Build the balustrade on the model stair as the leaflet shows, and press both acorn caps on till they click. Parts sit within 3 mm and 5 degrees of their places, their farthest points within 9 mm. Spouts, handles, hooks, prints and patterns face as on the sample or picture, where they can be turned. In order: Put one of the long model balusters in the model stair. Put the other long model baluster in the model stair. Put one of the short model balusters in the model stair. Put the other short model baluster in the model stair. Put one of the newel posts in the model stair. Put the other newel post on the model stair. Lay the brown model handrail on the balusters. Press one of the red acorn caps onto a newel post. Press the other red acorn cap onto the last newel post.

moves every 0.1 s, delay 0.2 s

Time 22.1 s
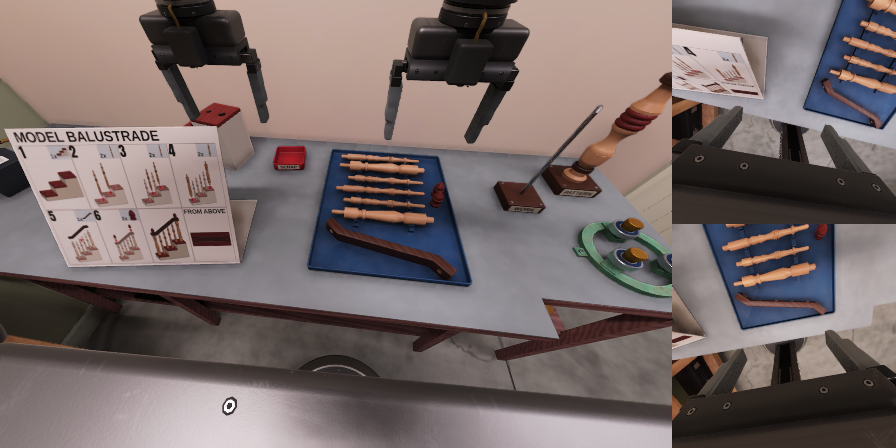C552 R534547324500600500600500493110e586481289 L455548340500600500600500493110e412477292 E505552

hold
R500498500 L500498500
R500494500e500494500 L500494500e500494500
R500489500e500488500 L500488500e500488500
R500483499e501482501 L500483499e499482501
R500478499e500479500 L500479499e500479500
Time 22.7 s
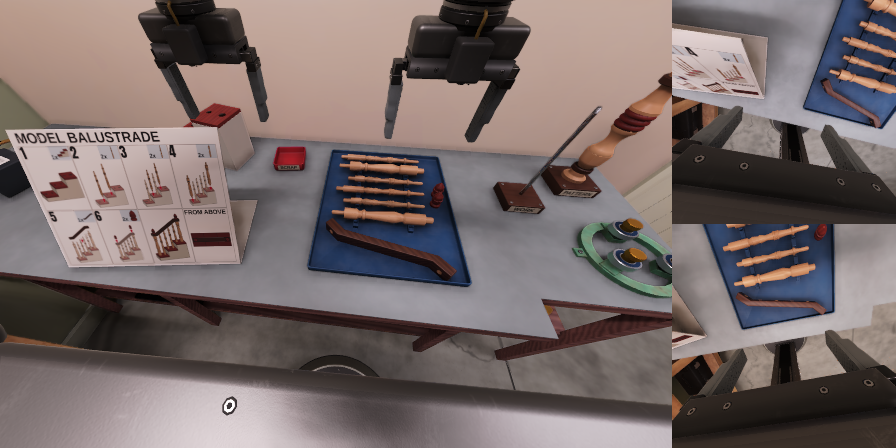C552 R534547324500600500600500493110e586480289 L455548340500600500600500493110e412476292 E505552

R500473500e499476498 L500474500e502476499
R500472500e498475497 L500472500e503476498
R500475500e499477498 L500474500e501477499
R500478499e500479500 L500478499e500478500
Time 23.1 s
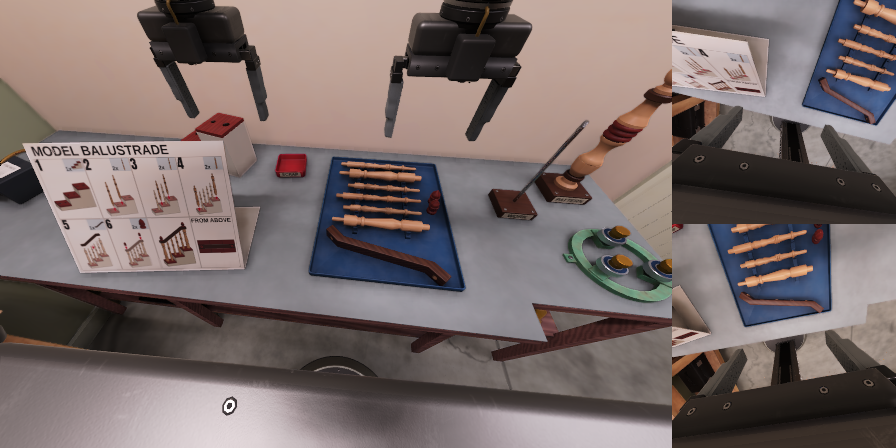C552 R534546324500600500600500493110e586481288 L455547340500600500600500493110e412477292 E505552

R500478500e500478500 L500478500e500478500
R500480500e501479501 L500480500e500479501
R500479500e500478500 L500479500e500478500
R500478500e500478500 L500478500e500478500
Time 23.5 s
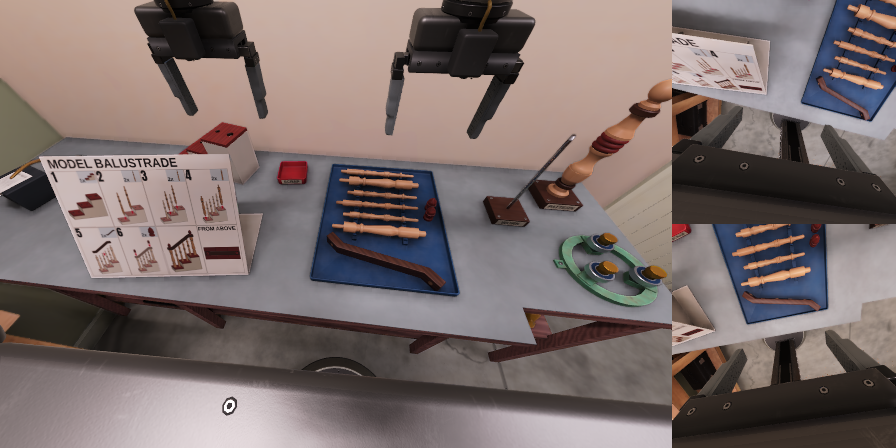C552 R534545324500600500600500493110e585481288 L455546340500600500600500493110e412477291 E505552

R500477500e500478500 L500477500e500478500
R500479500e500479501 L500478499e500478501
R500480500e501479501 L500479500e500479500
R500479500e501479500 L500479500e500479500
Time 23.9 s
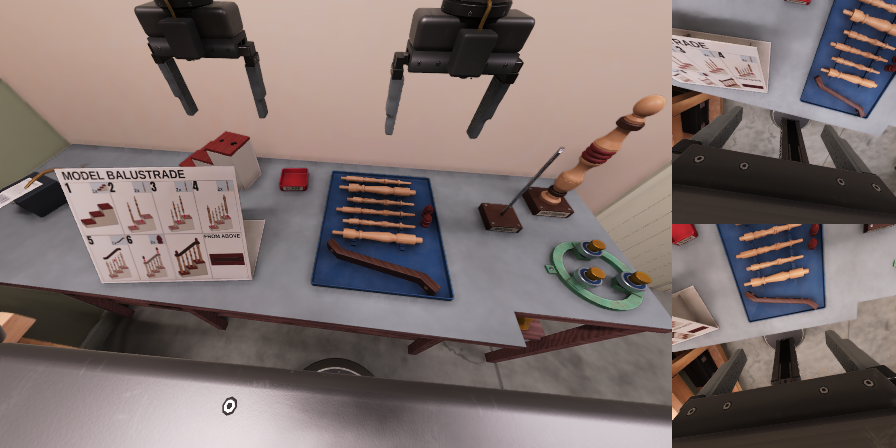C552 R534546324500600500600500493110e585480288 L455546340500600500600500493110e412476291 E505552

R500477500e500478499 L500478500e500478500
R500478499e500478500 L500478499e500478500
R500478499e500478500 L500478500e500478500
R500479499e500479501 L500479500e500479501
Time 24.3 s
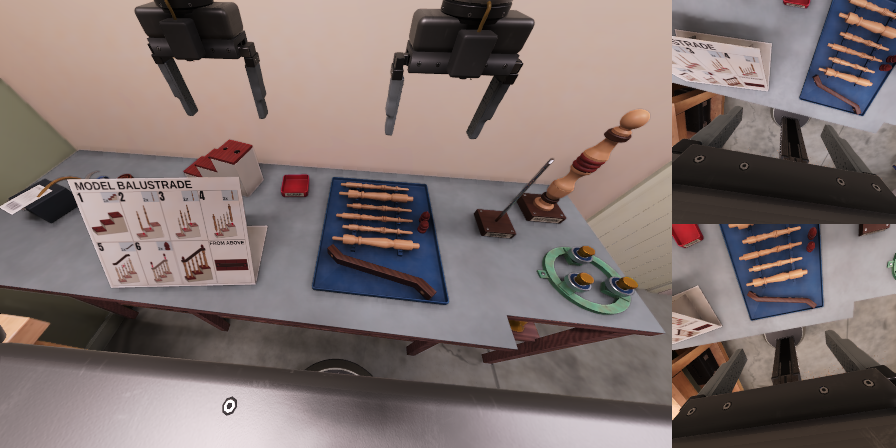C552 R534546324500600500600500493110e585481288 L455546340500600500600500493110e412477291 E505552

R500480500e501479501 L500480500e499479501
R500483501e502480502 L500483500e498480502
R500488500e502485503 L500488500e497484502
R500493500 L500494500e498492502
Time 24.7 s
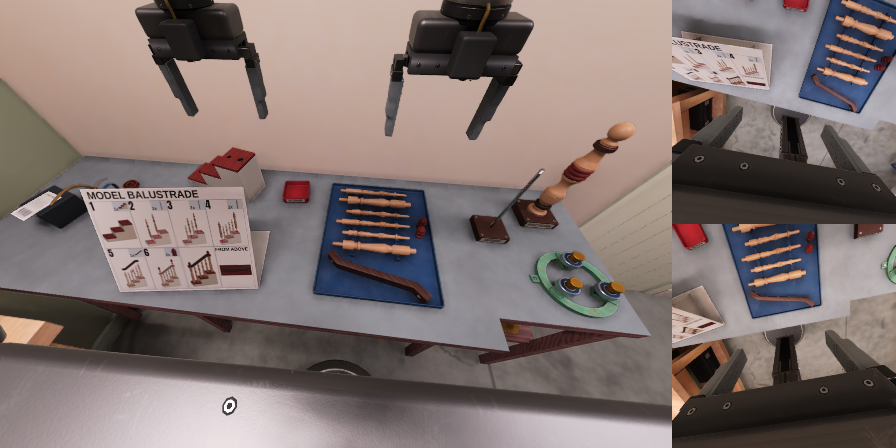C552 R534547324500600500600500493110e586480289 L455547340500600500600500493110e412476292 E505552

hold
hold
hold
hold
B500500499
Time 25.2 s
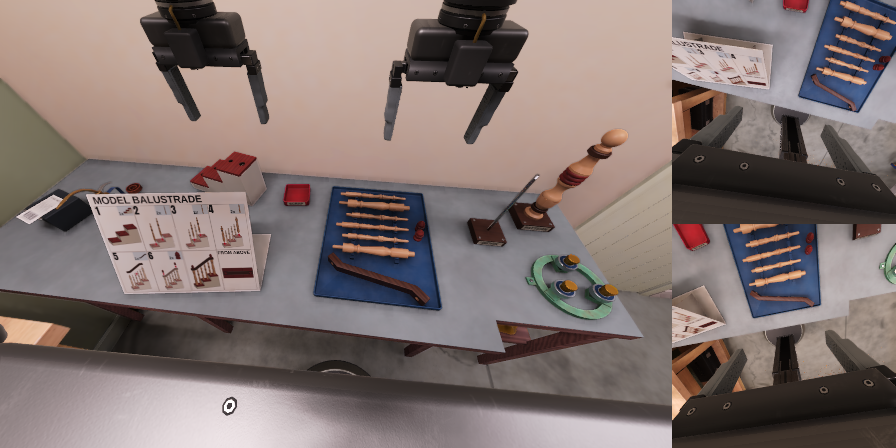C552 R534548324500600500600500493110e586481289 L455549340500600500600500493110e411477292 E505552

B500500495
B501500488
R501500500 B502500480
B502500472
L503500501 B502500465
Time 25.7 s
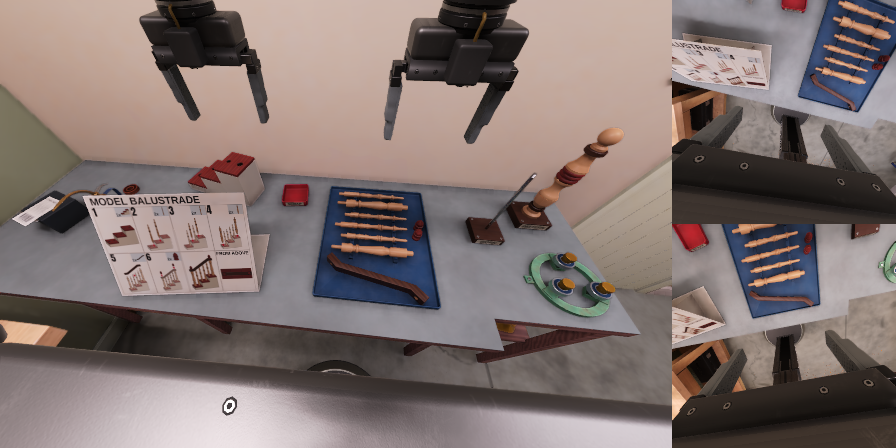C552 R534547324500600500600500493110e587481289 L455548340500600500600500493110e413477293 E505552

R503500500 B503500458
L502499499 B504500451
B504500445
B504500440
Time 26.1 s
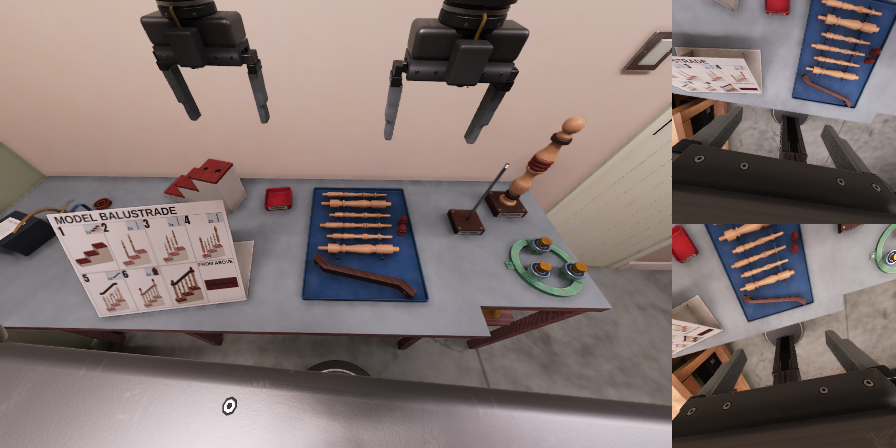C552 R535548324500600500600500493110e588481287 L455548340500600500600500493110e413477294 E505552

L501500500 B505500434
R501499499 B505500431
B505500426
B506500422
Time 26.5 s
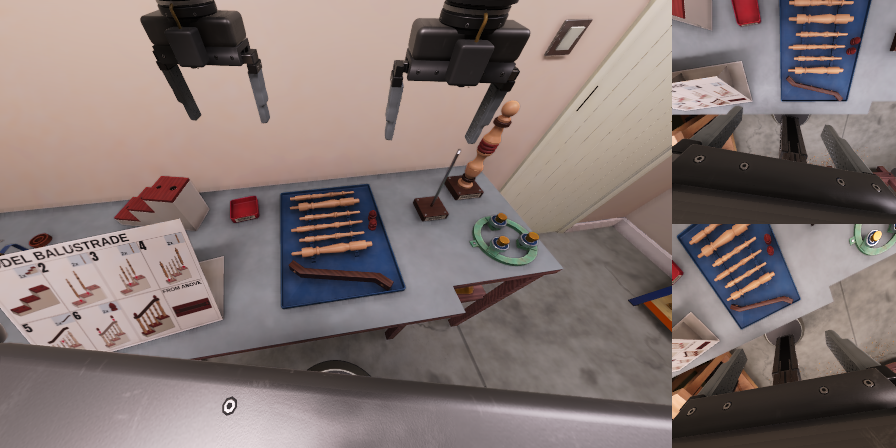C552 R535548324500600500600500493110e588481287 L455548340500600500600500493110e414477295 E505552

L501499499 B506500419
R501500499 B506500417
B506499415
B507499414
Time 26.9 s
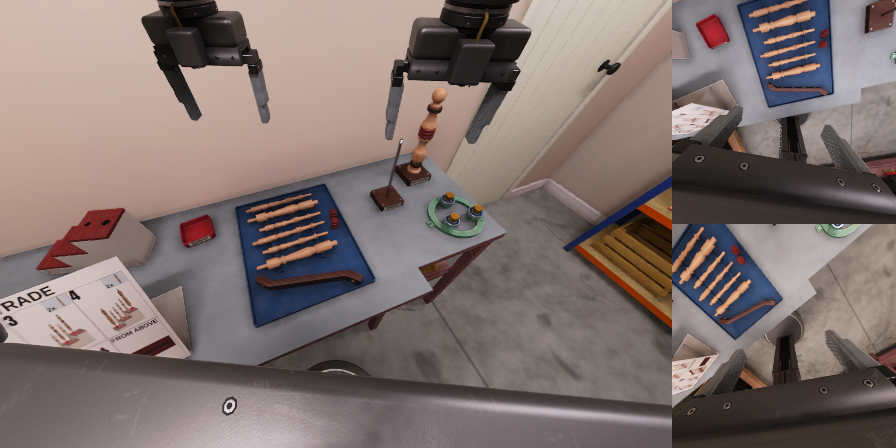C552 R535547324500600500600500493110e589481286 L455548340500600500600500493110e414477295 E505552

B506499415
B506499416
B506499418
B506499421
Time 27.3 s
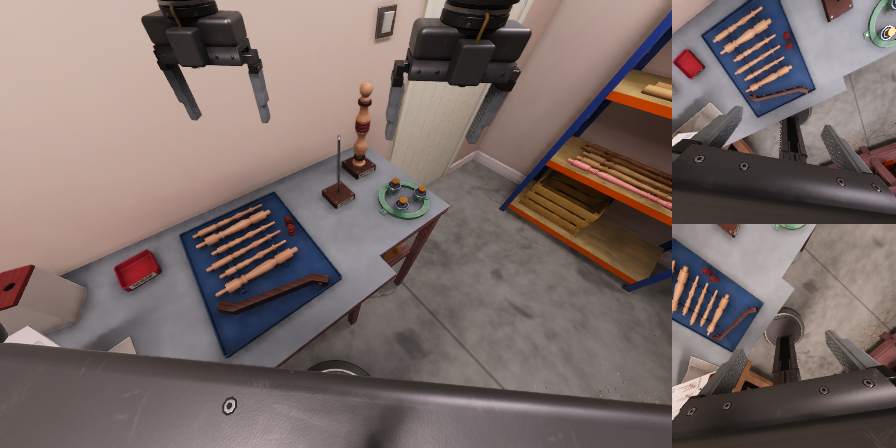C552 R535548324500600500600500493110e586481289 L455548340500600500600500493110e412477292 E505552

B506499422
B505500426
B505500432
B505500435
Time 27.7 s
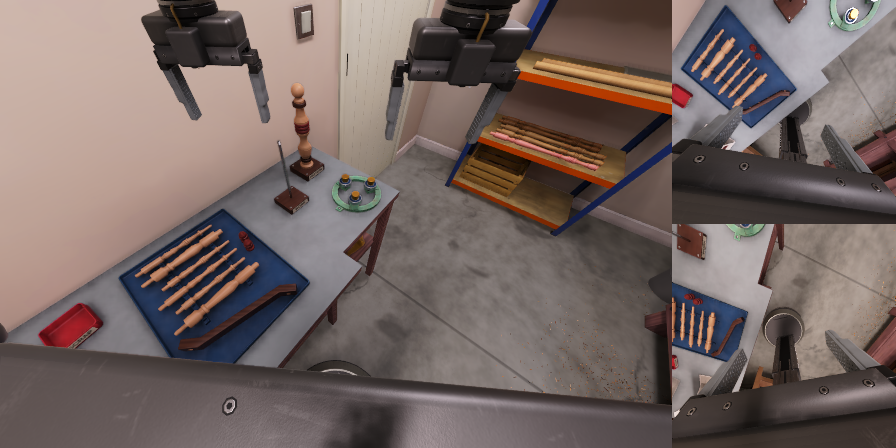C552 R535548324500600500600500493110e588481287 L455548340500600500600500493110e414477295 E505552

B504500440
B504500445
B504500452
B503500459
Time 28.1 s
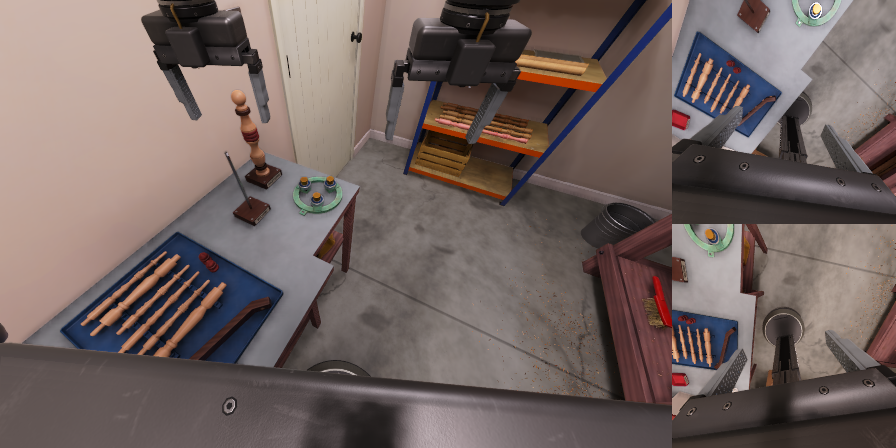C552 R535548324500600500600500493110e588481287 L455548340500600500600500493110e413477294 E505552

R498500500 B502500466
L498500499 B502500473
B502500481
B501500488
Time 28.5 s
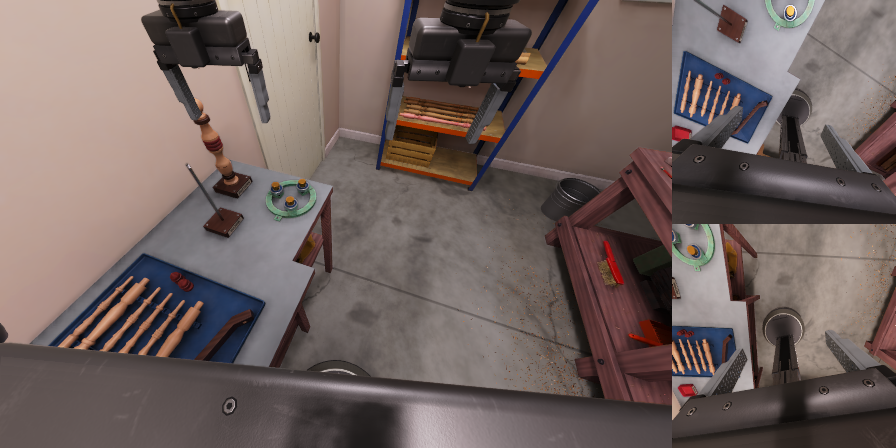C552 R535548324500600500600500493110e586481289 L455548340500600500600500493110e412477292 E505552

R498500500 L498500500
hold
L499499499
hold
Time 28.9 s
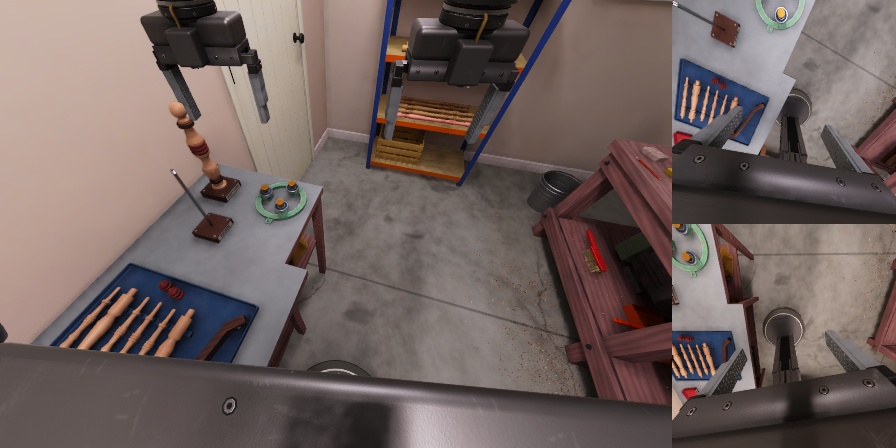C552 R534548324500600500600500493110e586481289 L455548340500600500600500493110e411477292 E505552

hold
hold
hold
E508499
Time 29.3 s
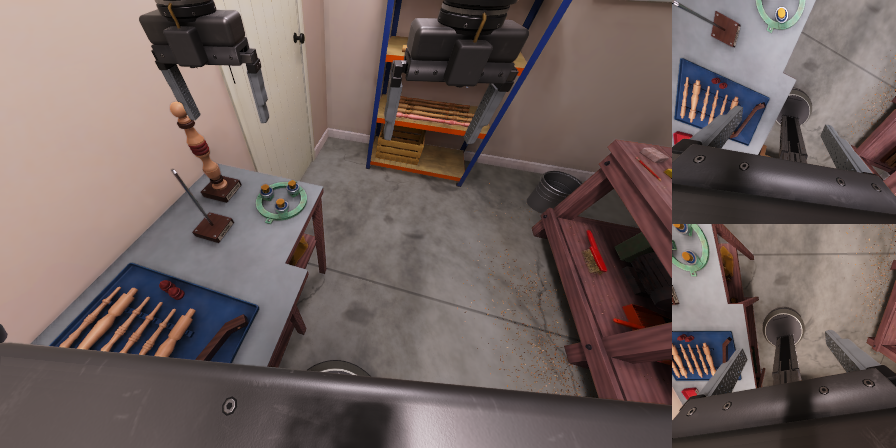C552 R534548324500600500600500493110e586481289 L455548340500600500600500493110e412477292 E505552

E528496
E559491
E591486
E620482
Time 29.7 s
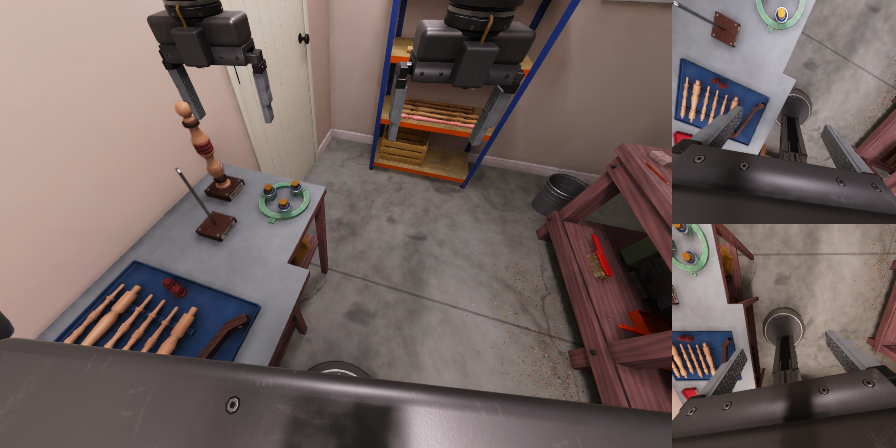C552 R538548323500600500599500489110e588481286 L459548341500600500599500489110e414477295 E506552

E641479
E654477
E656477
E648478
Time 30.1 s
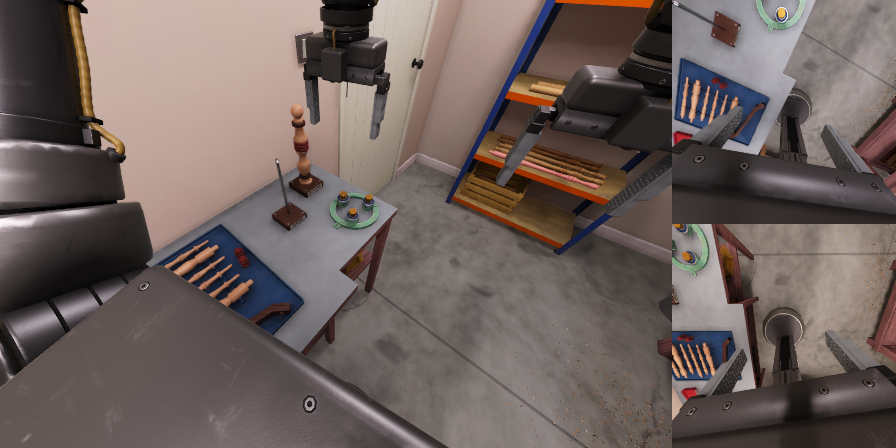C548 R581550289500600500580500440110e605483232 L522550345500600500580500440110e460479329 E537548

E630481
E602485
E569490
hold
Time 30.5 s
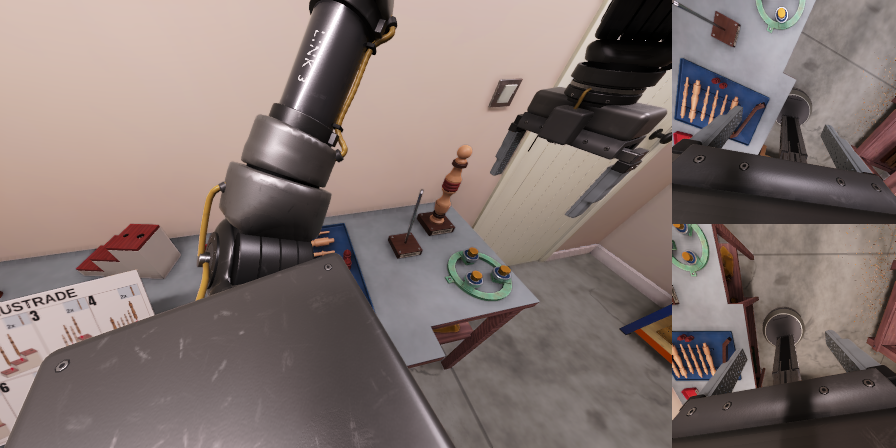C543 R602551236500600500536500407110e592485174 L582552315500600500536500407110e520481334 E569543

hold
hold
hold
hold
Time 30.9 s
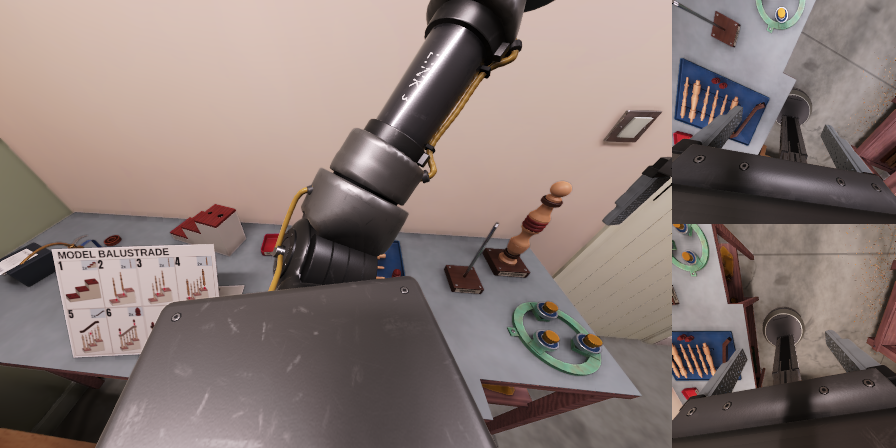C541 R601552212500600500513500401110e577485154 L600553293500600500513500401110e545481326 E583541

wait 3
L502500498499502499500
L506501496498505498500
L510501493496508497500e507507505
L515501490495511496500e511511508
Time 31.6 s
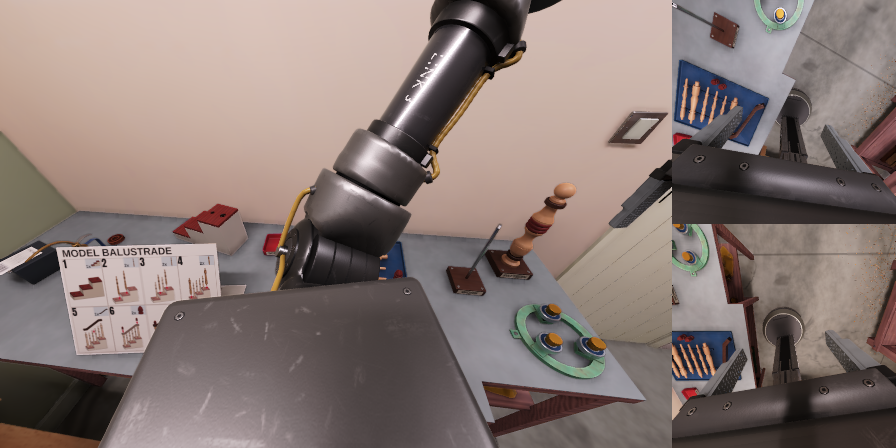C541 R601552211500600500513500401110e577485154 L602553292501600499510499400110e546482326 E583541

L520502487493515494500e514515510
L524502485492517493500e515518512
L527501484491519491500e516521514
L531498484489521488500e517524516
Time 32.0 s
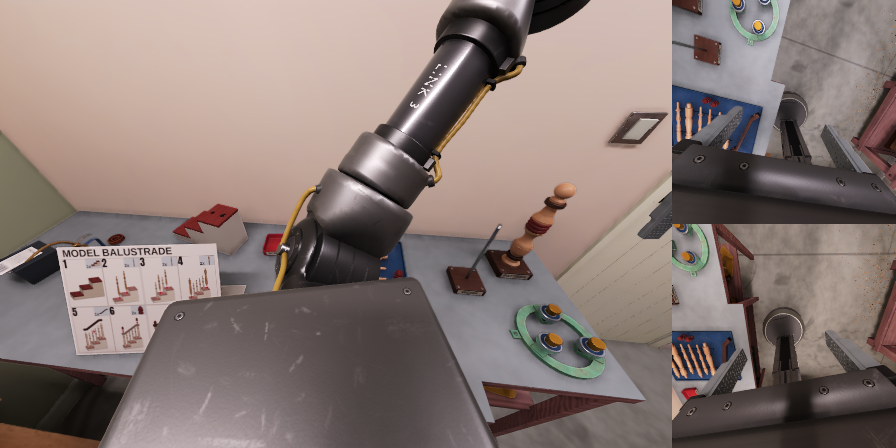C541 R601552211500600500513500401110e577485154 L609554287507599489490490401110e551487330 E583541

L535496485488522485500e517529519
L538495488488521483500e517532520
L541493493488520481500e517536522
L544491499489518478500e515540523
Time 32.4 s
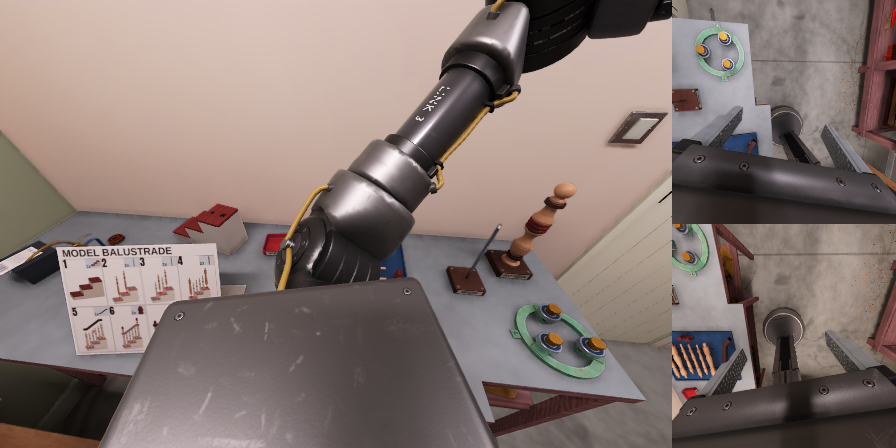C541 R601552211500600500513500401110e577485154 L623552281520593470458480412110e558498336 E583541

L547490509490516476500e511543525
L548490521491513474500e509546526
L549492535493508473500e506549527
L549496550496504472500e502552528
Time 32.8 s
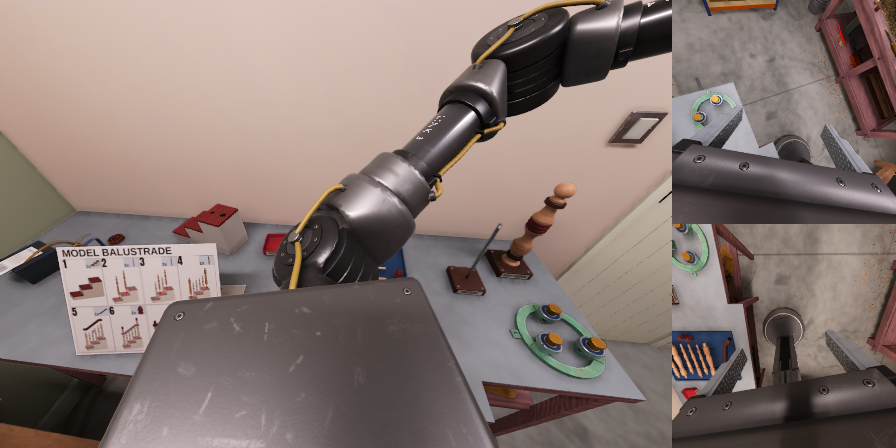C541 R601552211500600500513500401110e577486154 L640549283536580452435485426110e562511343 E583541

L548501566499500472500e498552527
L544505581503495473500e494551526
L538508591506489476500e490549524
L529507595509485480500e490541519
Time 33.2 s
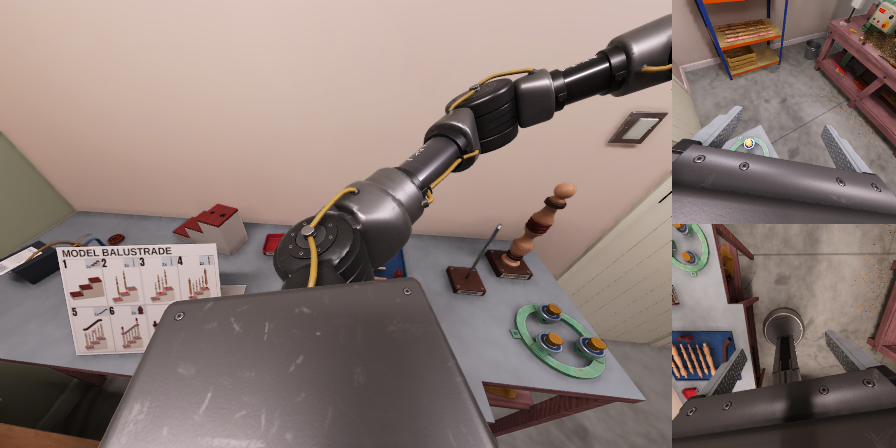C541 R601552211500600500513500401110e577485154 L661549309564557449431513428110e563536356 E583541

L522503594510482484500e492534513
L515496585510480488500e497527506
L509492577508478492500e499520503
L503491568505478496500e501516499
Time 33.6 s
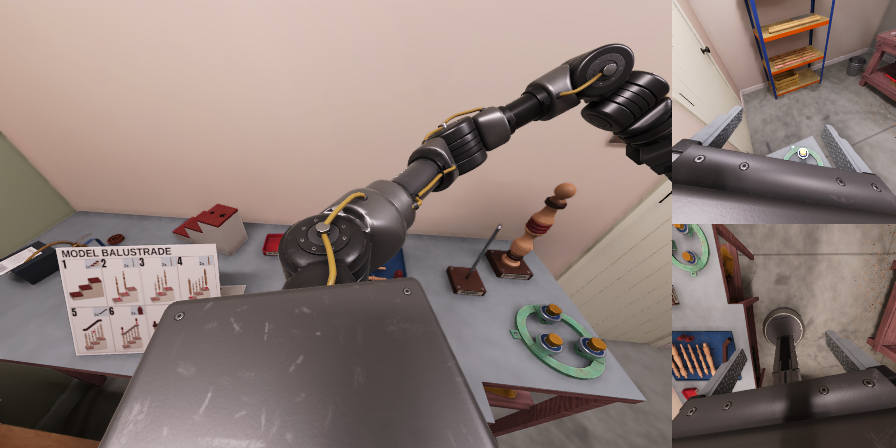C541 R601552211500600500513500401110e577485153 L671550347585545473455536418110e560550361 E583541

L498494562503479499500e504513497
Re500500501 L493501557501480502500e506512495
Re500500502 L489510552499481505500e506511495
L485519547498483508500e504511496
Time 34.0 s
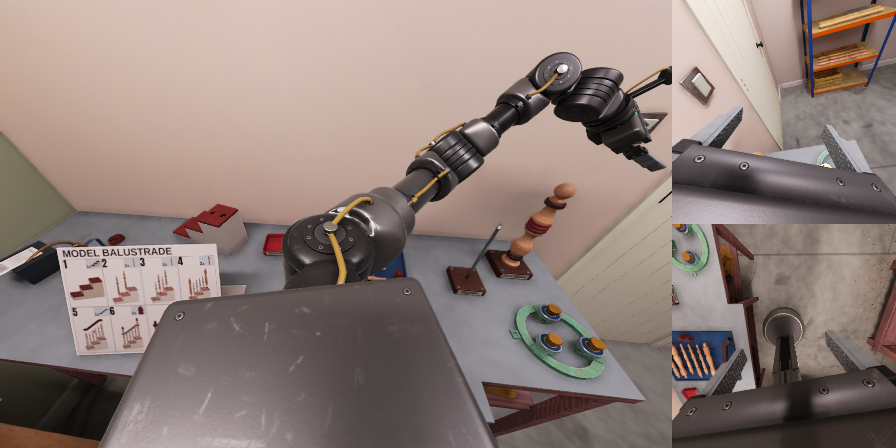C541 R601552211500600500513500401110e577486154 L670549374590544501481541411110e561556361 E583541

L482526541497486510500e504511496
L480532534496489512500e505512494
L479536526495491513500e505512494
L479539519494493514500e504512494
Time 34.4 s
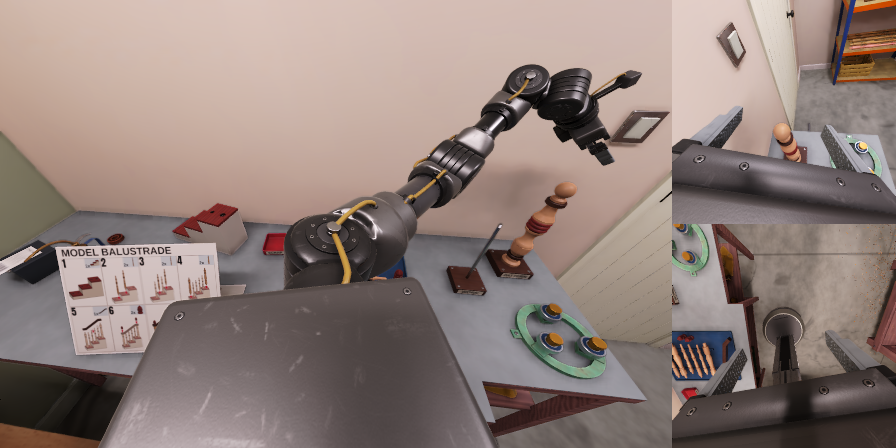C541 R601552211500600500513500401110e577485154 L663559392581556516494536407110e563560359 E583541

L478540513494495514500e505511495
L479536508494497513500e504508496
L480535504494498513500e502508496
L482532501495499512500e502506497
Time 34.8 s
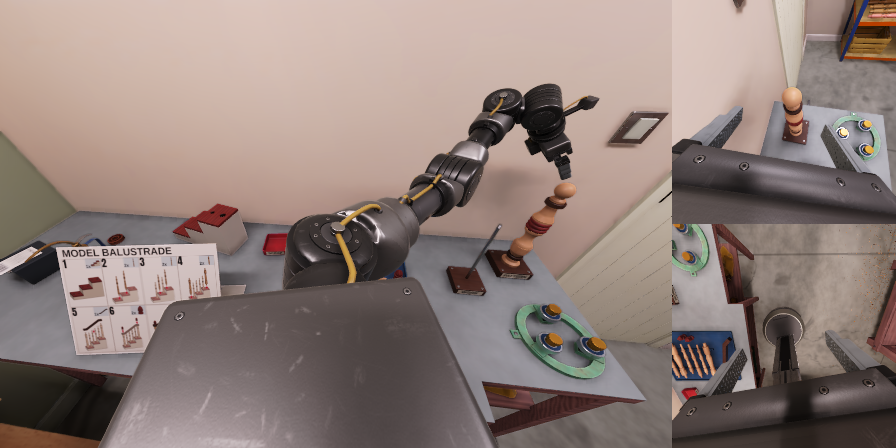C541 R601552211500600500513500401110e577485154 L655574398569570516495527404110e564563358 E583541

L484529499495500510500e502506498
L486525498496501509500e501506498
L488521497496502507500e502507497
L490516497497501506500
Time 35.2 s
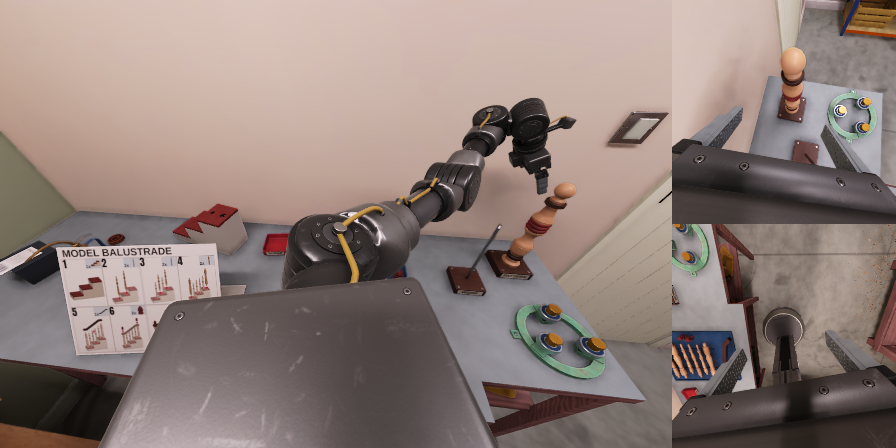C541 R601552211500600500513500401110e577485154 L647588399556582510491518402110e564568357 E583541

L493511498498501504500
L496506498
L498502499500500501500
hold
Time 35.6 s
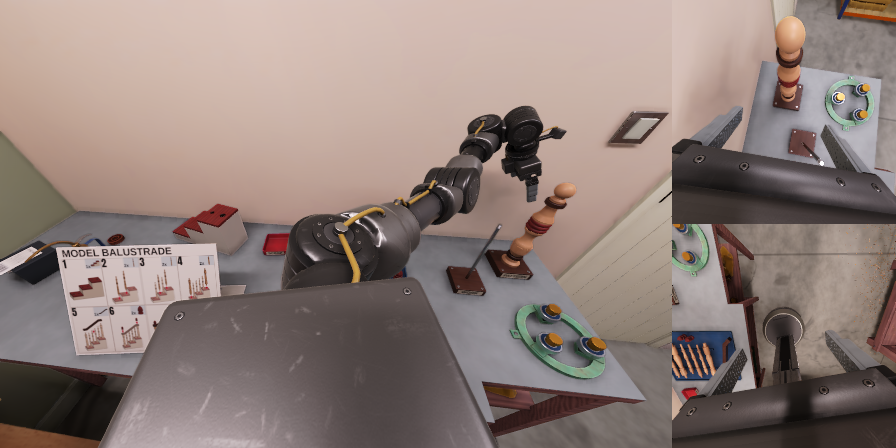C541 R601552211500600500513500401110e577485154 L644594398552585506489514402110e564569356 E583541

hold
hold
L494507503499500502460
L486516507499499504460
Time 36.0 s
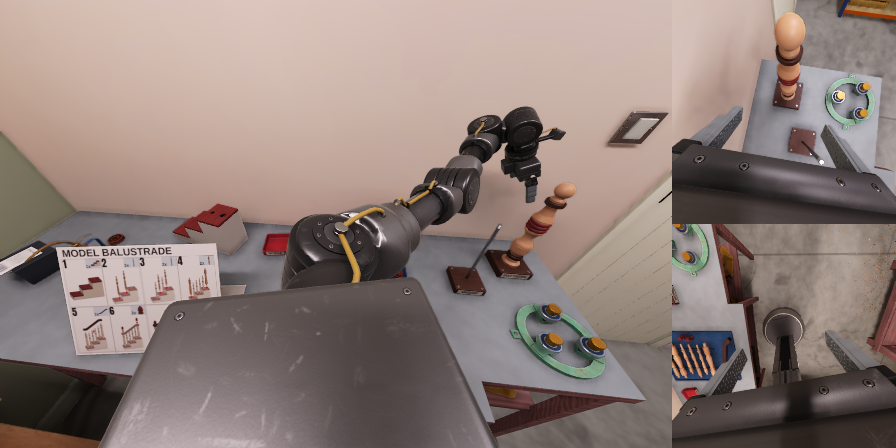C541 R601552211500600500513500401110e577485154 L644594398551586507489514402110e564569356 E583541

L477525512499499507460
L471531515498499509460
L466536517498499510460
L464539516498498511462
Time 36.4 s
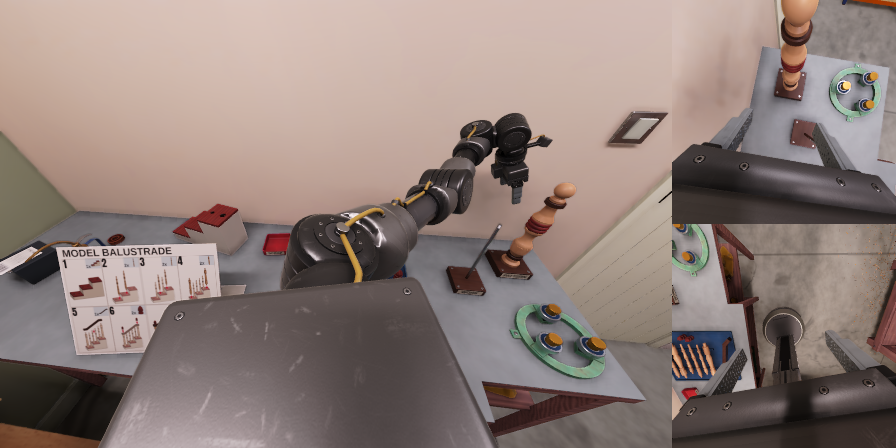C541 R601552211500600500513500401110e577485154 L636603402543590505489511401070e561571359 E583541

L462539516498498511500
L461539516498499511500
L460538515499499511500
L459538514499499511500e484515508
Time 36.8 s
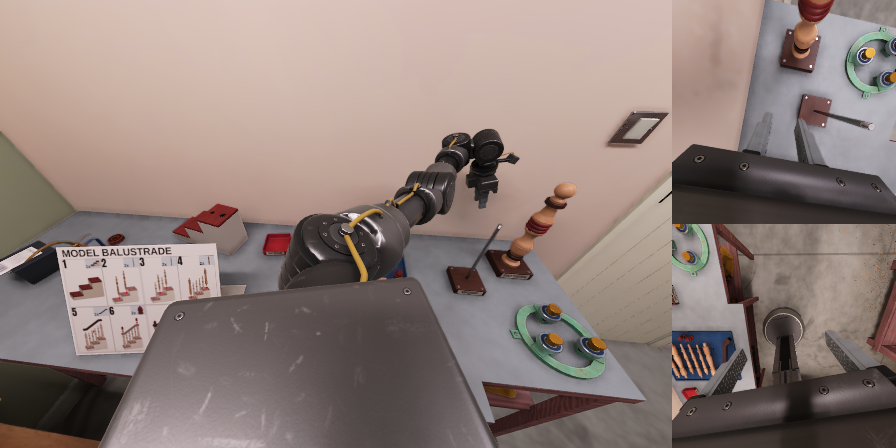C541 R601552211500600500513500401110e577485154 L620619409529596503489507401032e554576364 E583541

L459537513499499511500
L458537513499499511500
L458535511499499510500
L456536510499500510500
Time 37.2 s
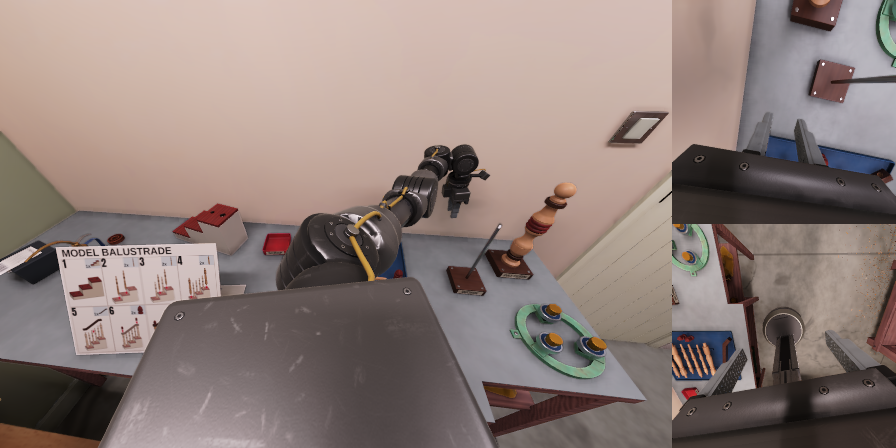C541 R601552211500600500513500401110e577485154 L604634414514599502490503401032e547581367 E583541

L456534509500500510500
L455533509500500511500
L455533507500499511500
L454533506500499510500
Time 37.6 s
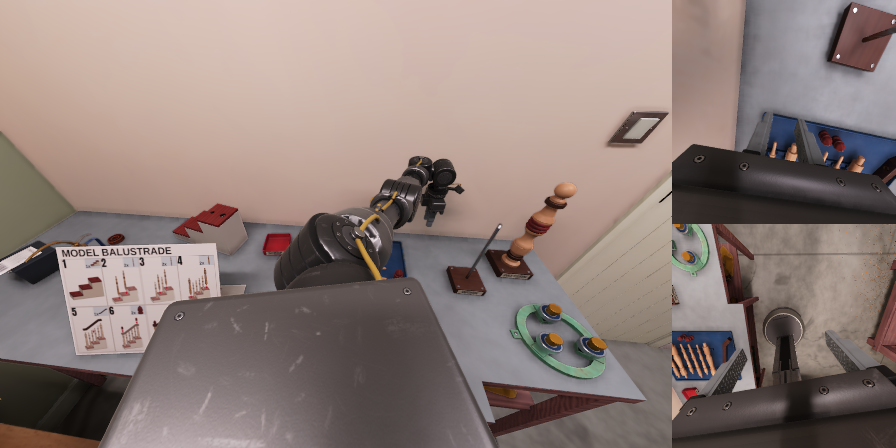C541 R601552211500600500513500401110e577485154 L585649418500600501490501401032e539587370 E583541

L454532504500500510500
L452530504501500510500
L455528502501500509500
L459526500501500508500
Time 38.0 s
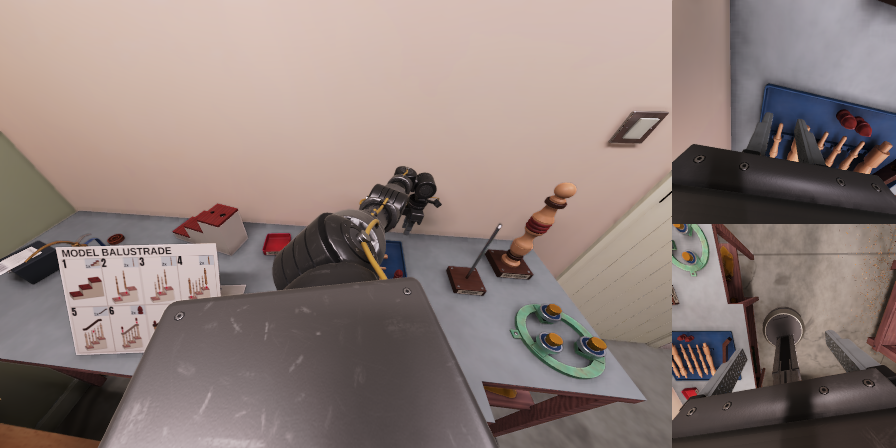C541 R601552211500600500513500401110e577485154 L566662420485599501490500400032e531593371 E583541

L465522498500501507500
L472518498500501505500e486514497
L482514498501500503500
L490512499501500502500
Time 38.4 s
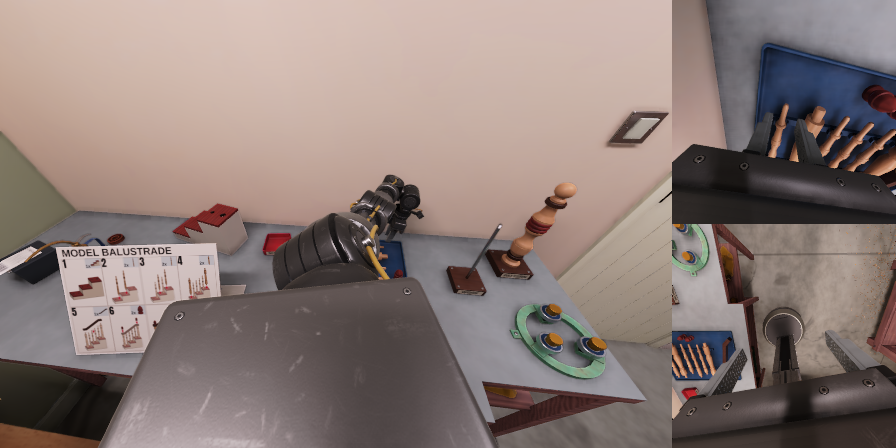C541 R601552211500600500513500401110e577485154 L551672420476597502490499401032e524599371 E583541

L496507499500500501500
hold
hold
hold
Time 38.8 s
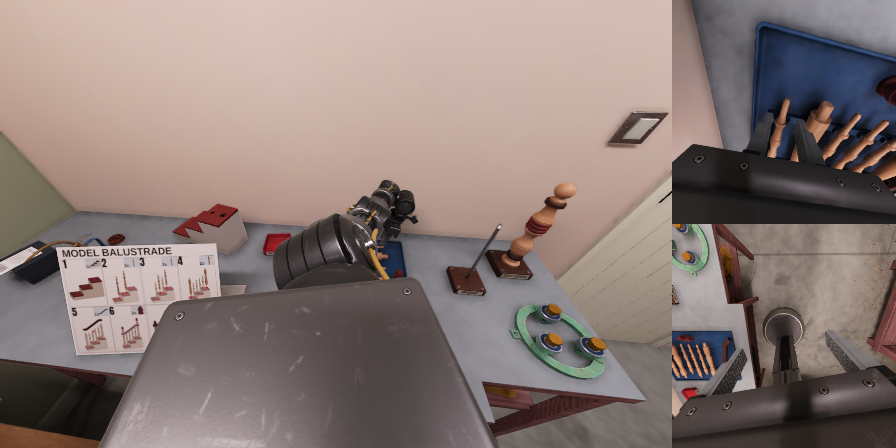C541 R601552211500600500513500401110e577486154 L549675420474597502490499401032e522601370 E583541

hold
L499507500
L498515501
L497520500
L497521501501500500500
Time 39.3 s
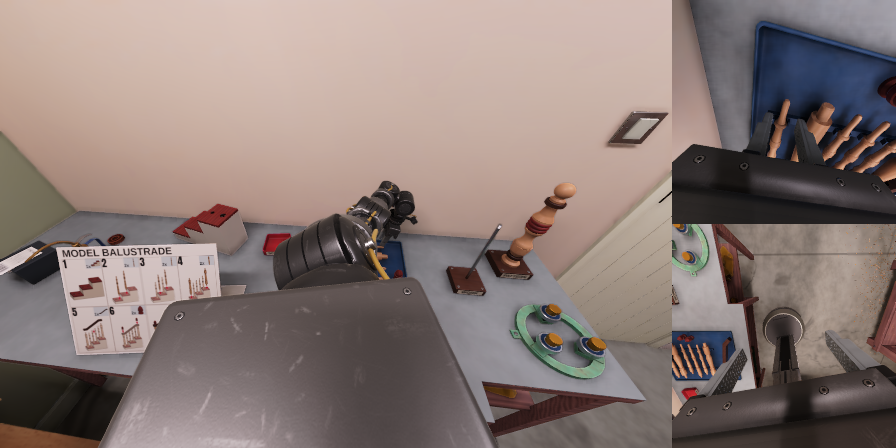C541 R601552211500600500513500401110e577485154 L548677420474597502490499401032e522601370 E583541

L497519500
L498516500
L499510500
L499507500
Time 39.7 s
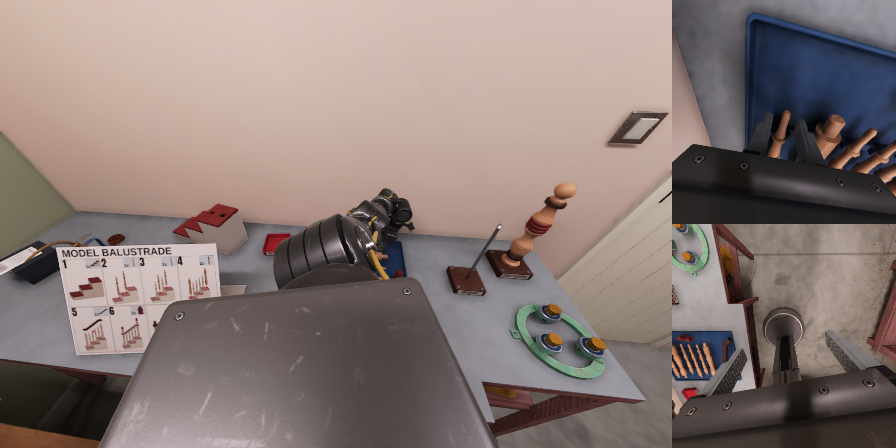C541 R601552211500600500513500401110e577485154 L547686420474597503490500400032e522605368 E583541

hold
hold
hold
L500500500500500500468
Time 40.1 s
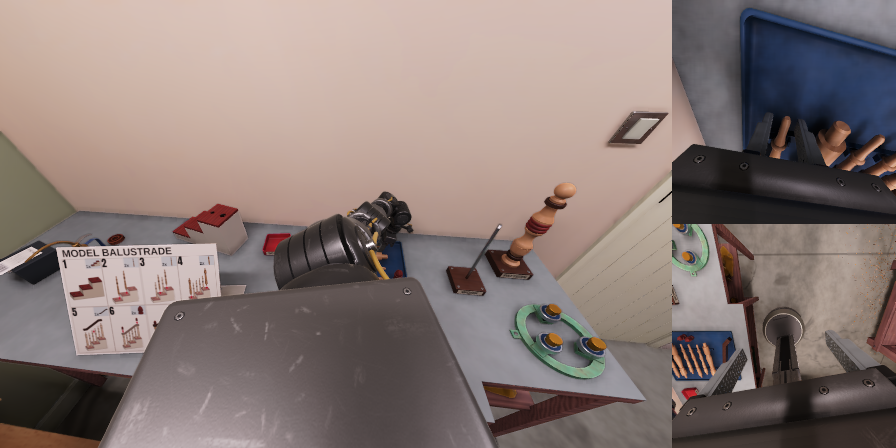C541 R601552211500600500513500401110e577485154 L547688420474597503490500401032e522605368 E583541

hold
hold
hold
hold
hold
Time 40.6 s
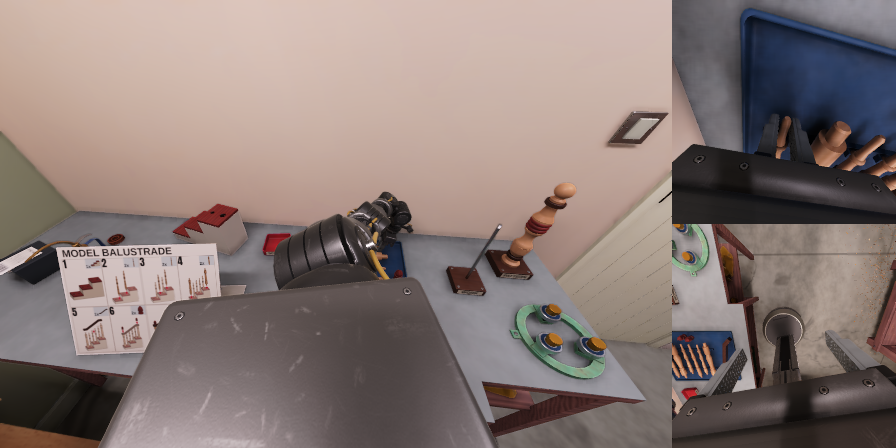C541 R601552211500600500513500401110e577486154 L547688420474597503490500401009e522605368 E583541

L500496499
L500491499
L500483500
L499476500
